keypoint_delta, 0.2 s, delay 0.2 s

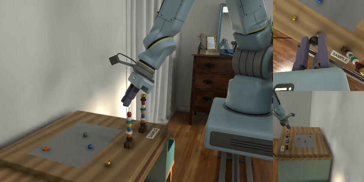R -31 209 663, -52 84 -15, -28 0 96, 18. Base. Camera 1144, 0 26 96, 100 -1 0

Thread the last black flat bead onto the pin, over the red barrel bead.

R507502500499500505502500496 B500500500
